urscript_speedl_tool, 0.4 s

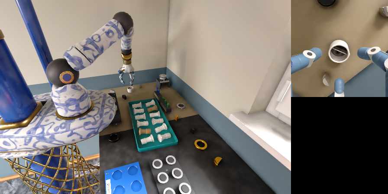R -139 491 1012, 0 100 0, -48 0 88, 66, tips 0 -41 146, 36 21 147, -36 20 146. Base. Camera 1354, -1 53 85, 100 3 0

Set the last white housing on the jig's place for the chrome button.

speedl(in_tool([-0.010, 0.003, 0.050, 0.00, -0.02, 0.02]), a=5)
rq_move(136)
set_thumb([0.000, 0.000, 0.000])
set_index([0.000, 0.000, 0.000])
set_middle([0.000, 0.000, 0.000])
set_base([0.000, 0.000, 0.000])
